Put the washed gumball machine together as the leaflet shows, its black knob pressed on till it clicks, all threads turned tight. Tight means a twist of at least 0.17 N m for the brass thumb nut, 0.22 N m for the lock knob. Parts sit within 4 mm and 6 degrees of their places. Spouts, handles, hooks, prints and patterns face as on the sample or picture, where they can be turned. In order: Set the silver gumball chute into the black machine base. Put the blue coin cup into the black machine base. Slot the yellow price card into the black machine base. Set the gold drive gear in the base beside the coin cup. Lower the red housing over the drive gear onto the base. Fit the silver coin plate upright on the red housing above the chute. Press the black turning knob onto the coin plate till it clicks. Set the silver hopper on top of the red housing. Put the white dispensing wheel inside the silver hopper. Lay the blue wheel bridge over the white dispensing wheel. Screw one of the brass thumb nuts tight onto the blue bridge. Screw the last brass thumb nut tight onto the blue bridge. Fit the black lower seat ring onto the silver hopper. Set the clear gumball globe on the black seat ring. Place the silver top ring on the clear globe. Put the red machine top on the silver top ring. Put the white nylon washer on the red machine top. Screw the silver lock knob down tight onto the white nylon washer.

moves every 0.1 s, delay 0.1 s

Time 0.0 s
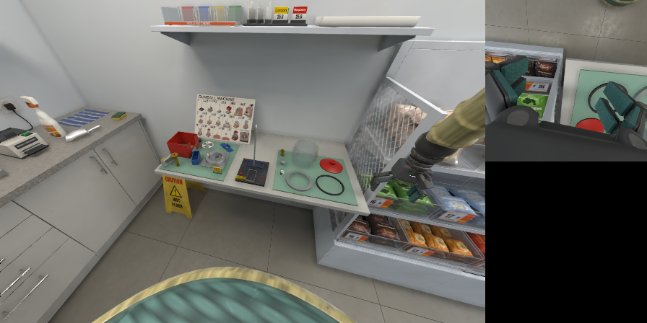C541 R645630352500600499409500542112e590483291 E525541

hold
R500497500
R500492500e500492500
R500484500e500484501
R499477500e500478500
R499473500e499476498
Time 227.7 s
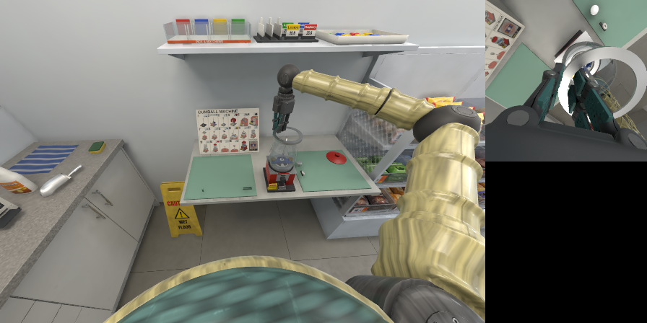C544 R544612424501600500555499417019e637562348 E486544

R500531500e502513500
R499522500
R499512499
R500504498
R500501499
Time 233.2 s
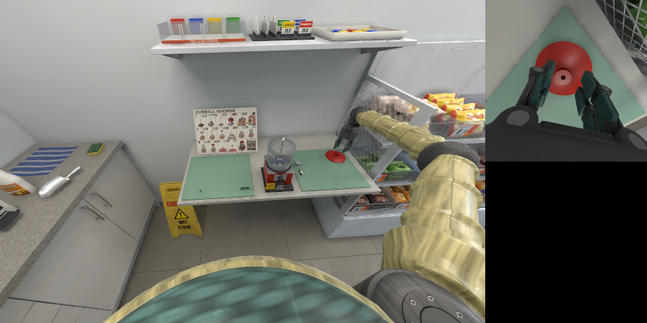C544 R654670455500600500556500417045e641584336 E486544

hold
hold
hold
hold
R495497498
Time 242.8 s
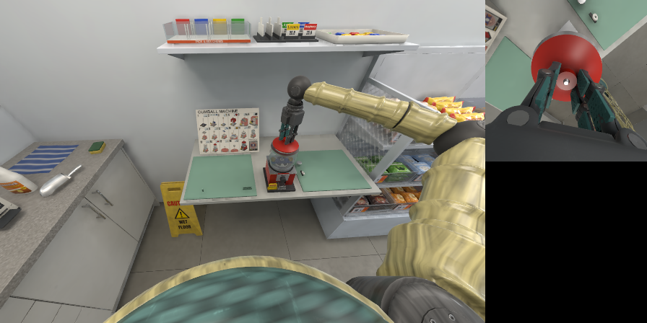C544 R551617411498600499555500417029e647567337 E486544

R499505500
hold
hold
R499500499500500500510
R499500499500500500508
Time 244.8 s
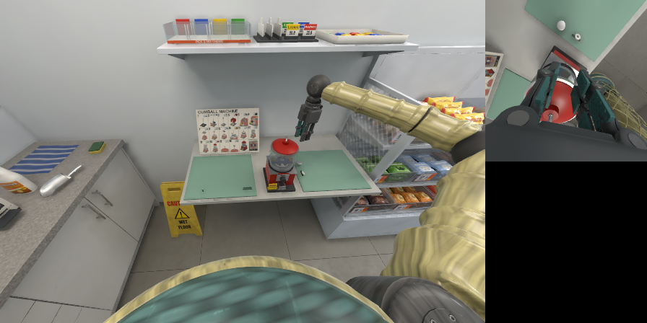C544 R576619418499600499534500406030e655568329 E486544

R545546500501517499500e517515477
R539549501501515499500
R527553501500510499500
R516556501500505499500
R507556501501502499500
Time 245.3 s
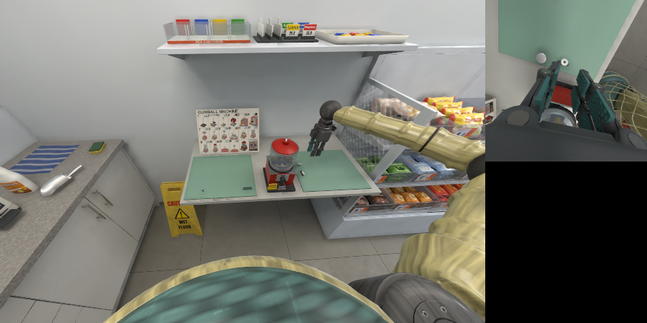C544 R596646419500600499509499400030e662576319 E486544

R502553500501501500500
R500545499
R500535499
R499523499
R499513499e499506501
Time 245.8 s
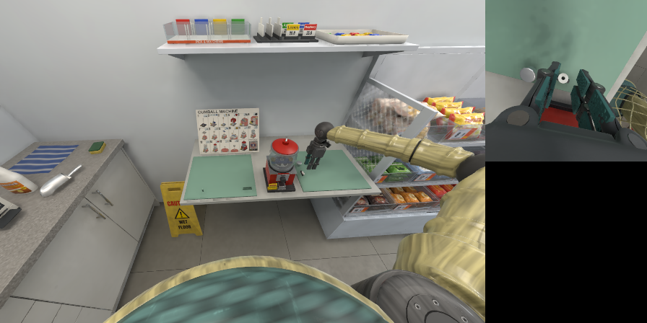C544 R598671419500600499508499400030e661580321 E486544

R499505500e500505500
hold
R499498500
hold
R499501499
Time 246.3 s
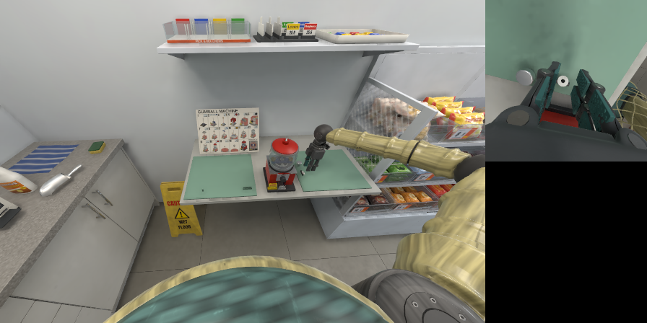C544 R598673419500600500508500400030e661582321 E486544

R500509500500501500500
R501518500
R501523500
R500523500
R498516499
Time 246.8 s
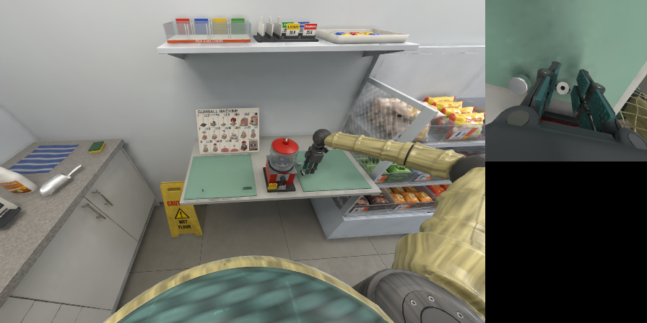C544 R598681419500600500507500400030e660583323 E486544

R497508499
R497503499
hold
R499500499500500500481
hold
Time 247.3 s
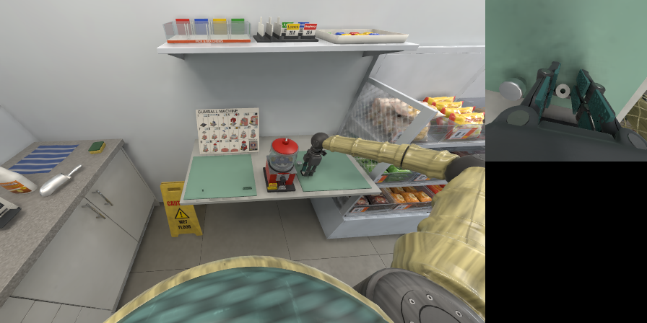C544 R597685419500600500507500400030e659584324 E486544

R499499500
R499499500
hold
hold
R499489499
R499476499
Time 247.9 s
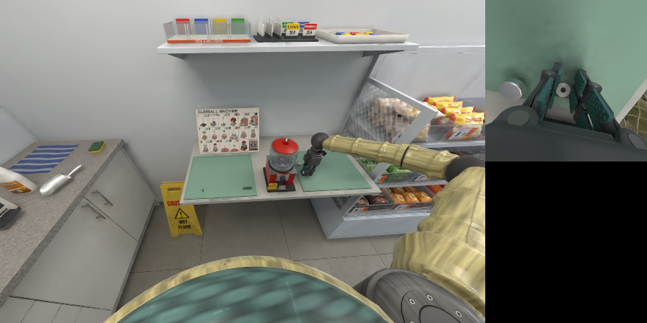C544 R598685419500600500507500400023e659584324 E486544

R498458499
R497445497500499499500
R495437495501498499500e507488488
R492435491501497498500e508489488
R486438484502493497500e507491489
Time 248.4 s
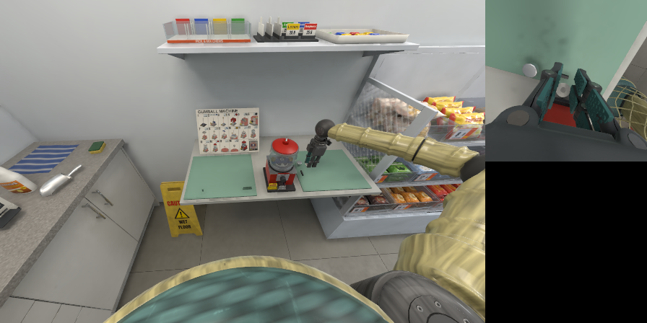C544 R597662418501600501508501400023e662579319 E486544

R480441477503490496500
R474444473504487494500
R469445475504485493500
R464447484505483492500
R460450495505481491500
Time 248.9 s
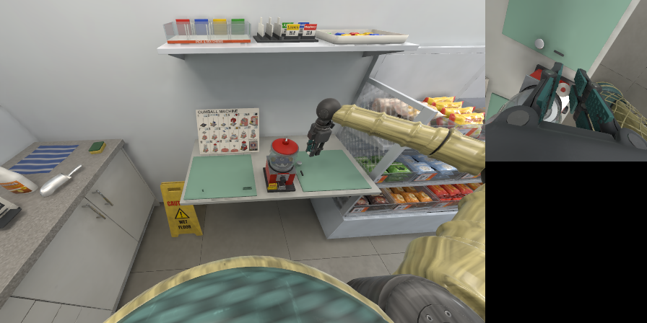C544 R586631407508599509528507404023e665574315 E486544

R455458511505478488500
R452467523505476487500
R452475522504477486500e465486544
R457480513504480486500e469489536
R469489505504486490500e477490524
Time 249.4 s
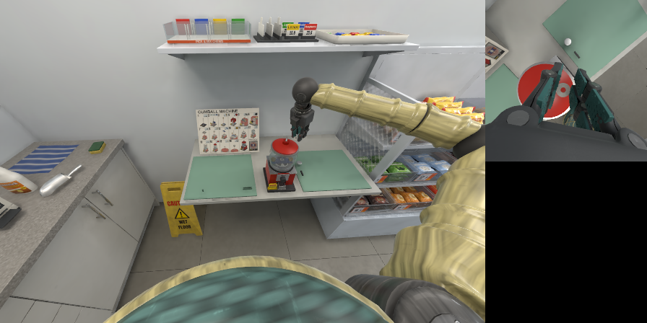C544 R563610412522595524564504423023e652564332 E486544

R482496501503491494500
R492504500
R497509500
R499507500500500500500
hold
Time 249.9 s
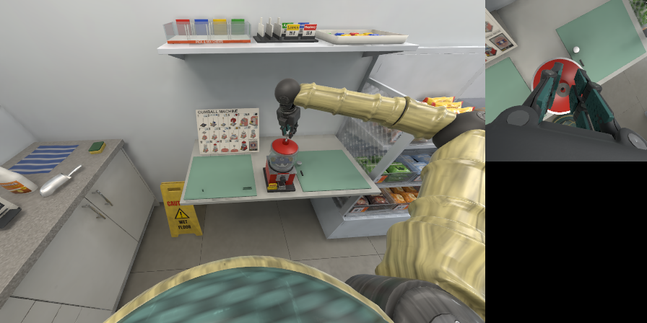C544 R554609414528591531575500434023e645562340 E486544

hold
hold
R500503500
R500506500
R500507499499500501500
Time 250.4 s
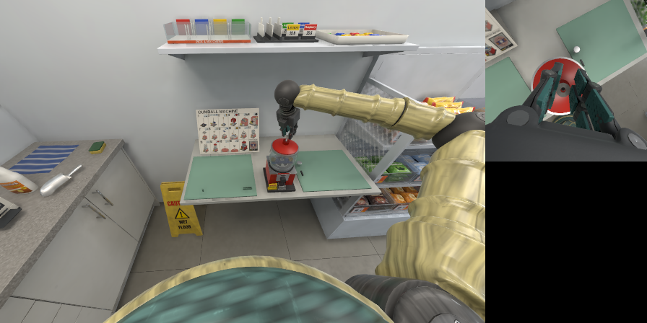C544 R554610414528591532575500434023e645562340 E486544

R499505499
R499502499500500500500
hold
hold
R499502500
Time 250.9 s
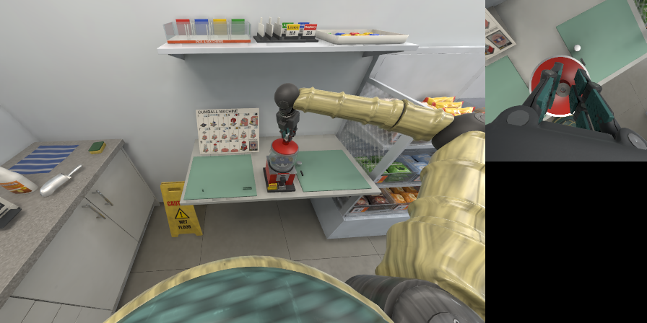C544 R554613413527591531575500434023e645563340 E486544

R499504500
R500505500
R500505499
hold
hold
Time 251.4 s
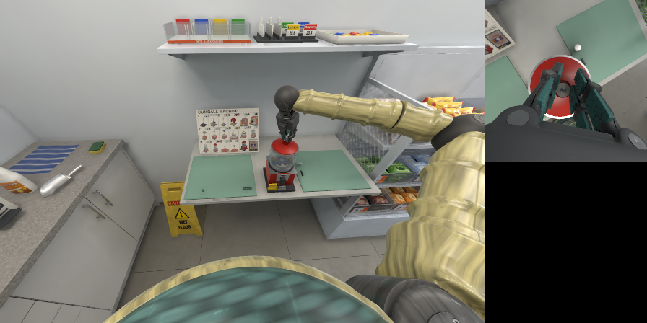C544 R554615413527591531575500434023e645564340 E486544

hold
R499500500500500500510
R499500500500500500509
hold
hold
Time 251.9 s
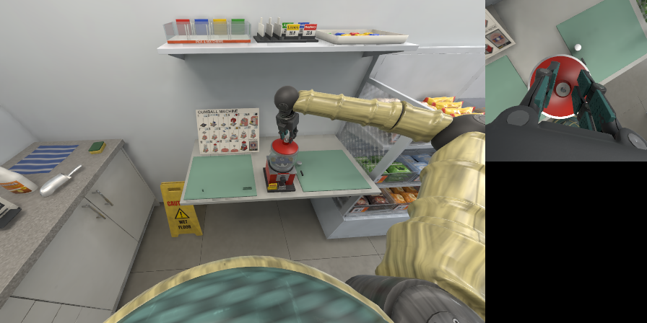C544 R554615413527591531575500434032e645564340 E486544

R499494500
R499485499
R501479499500499500517
R505479500498497499500
R514486502495491498500
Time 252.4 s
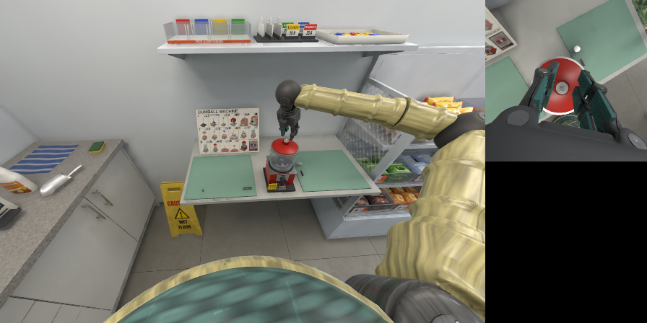C544 R554609413527591531576500435044e645562339 E486544

R525495506492483498500e513505486
R535504512489477498500
R541510518487472498500
R539517529487472500500
R532527540487474501500
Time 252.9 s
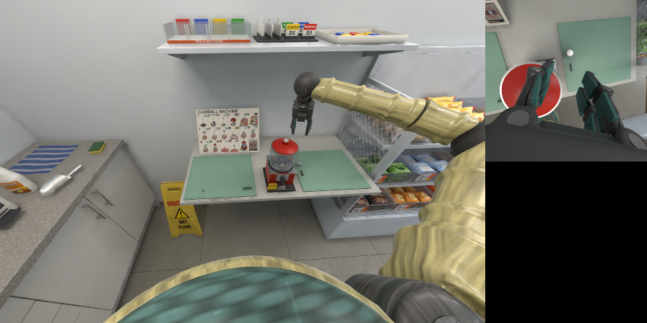C544 R570609420520595523594488469049e652563332 E486544

R525537541488474502500
R522546532488471503500e495515508
R522549519489469504500e498519505
R520548509491469505500
R516548503493473504500
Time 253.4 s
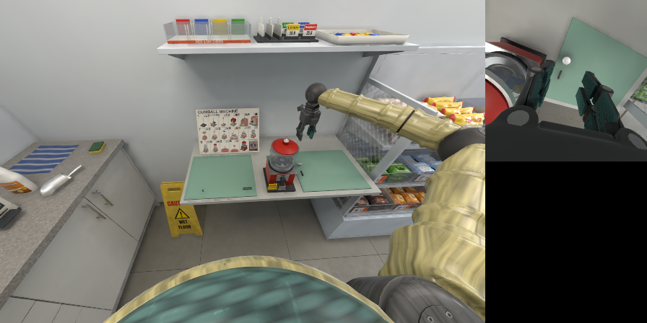C544 R584632436506600506597492523049e651571334 E486544

R511550500495479503500
R506551499497486502500
R503553498499492501500
R502550499500496501500
R501542499e498515502
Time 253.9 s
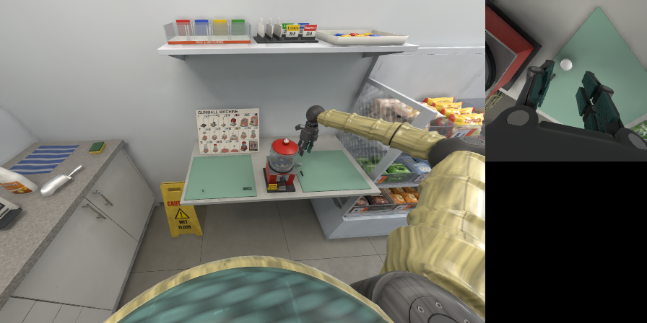C544 R589660437501600500586500551049e650578335 E486544

R500529500
R499518499
R498507499
R499503498
hold
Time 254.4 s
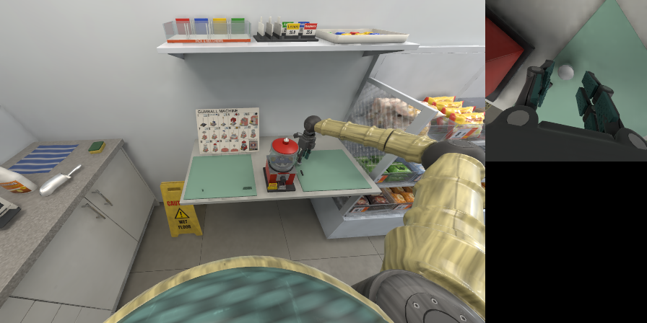C544 R589671437500600500586500551049e649581336 E486544

hold
R499499500
hold
hold
R499499500
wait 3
R499489499
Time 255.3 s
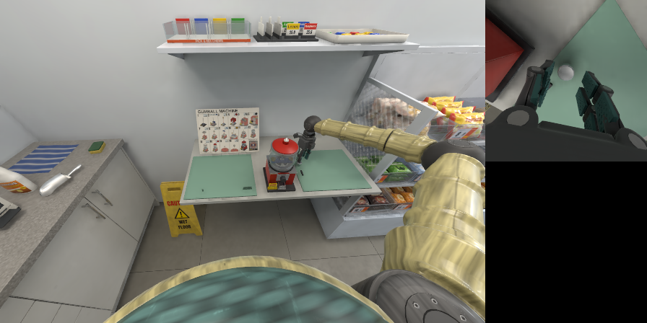C544 R589671437500600500586500551049e649582336 E486544

R498478498
R493464493
R488454488
R485445484
R485443483e506487493
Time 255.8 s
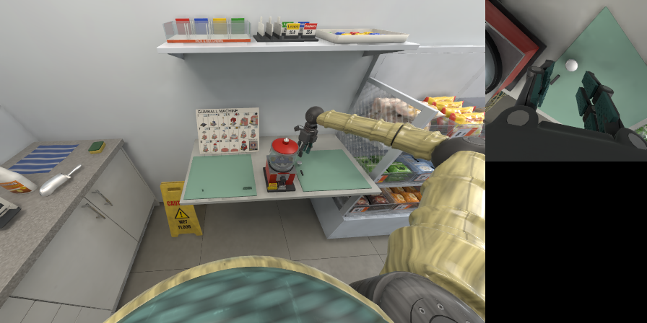C544 R586654433500600500586500551049e651577334 E486544

R486448484e504489495
R488457487e502490497
R491472491
R494485494
R497497497
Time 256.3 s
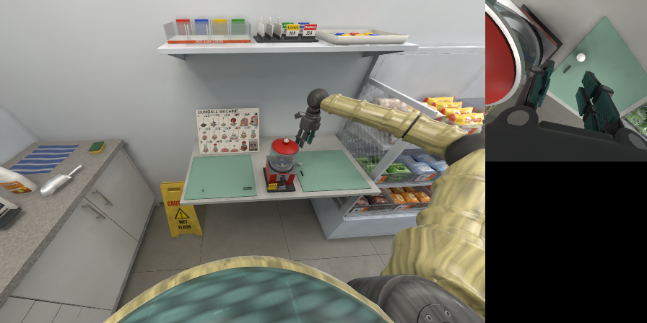C544 R580633427500600501586500551049e654572331 E486544

R499504499
R499505500
hold
hold
hold
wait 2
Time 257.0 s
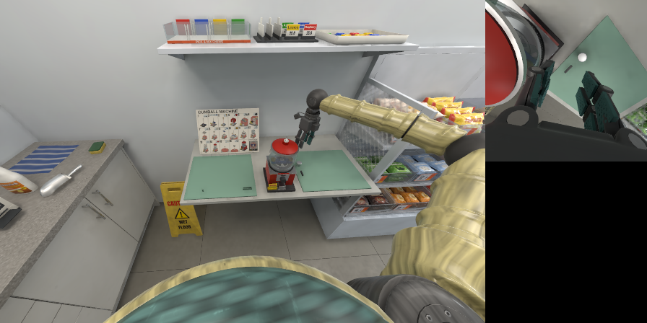C544 R580634426500600500586500551049e654572331 E486544

R500500499
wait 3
R499494500
R500491500
R502501502500499500500
R505519506
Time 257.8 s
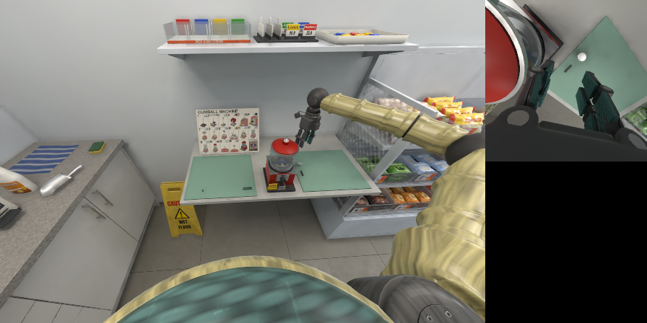C544 R580632426500600500586500551049e654571330 E486544

R510539510500498500500
R514553513500498500500
R515559515500497500500e495517507
R513558516e492518509
R510548514501498500500e492517509
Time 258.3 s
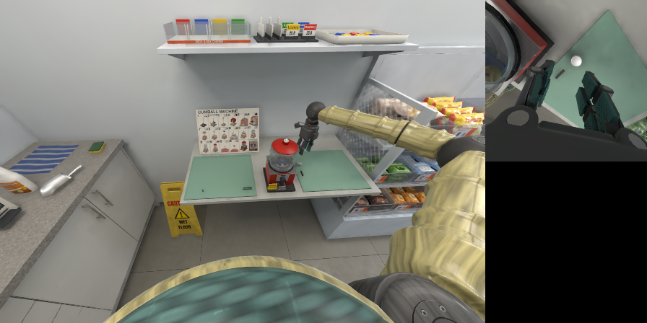C544 R586653432500600499584500554049e652576333 E486544

R507535511
R503523506501499500500
R500514501
R498505500
hold
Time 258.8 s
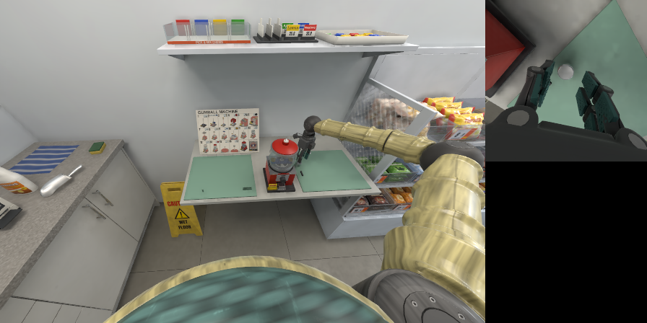C544 R589672437500600499583501556049e649583337 E486544

hold
R500499499
hold
hold
R499508500
R499517500
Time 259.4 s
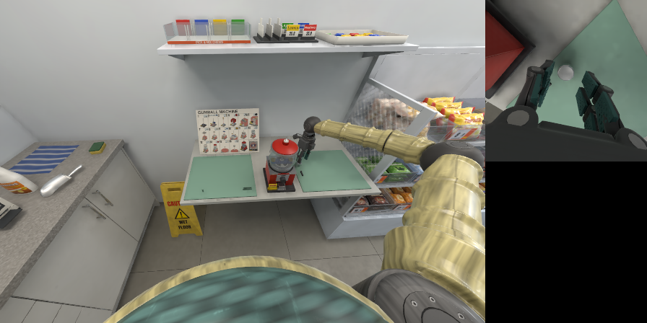C544 R589672437500600500583500556049e649583337 E486544

R499522500
R500521500
R500516499
R499510499
hold
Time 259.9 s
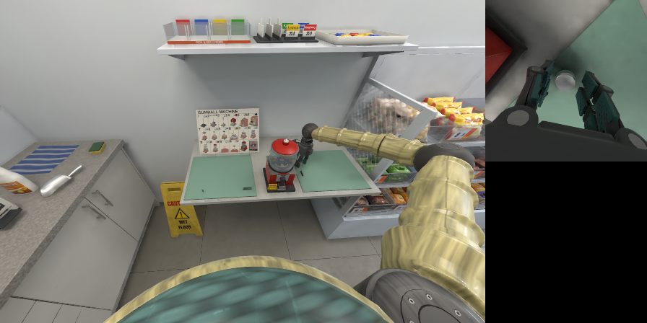C544 R589683437500600499583500556049e647586338 E486544

hold
R499499500501500500471
hold
hold
hold
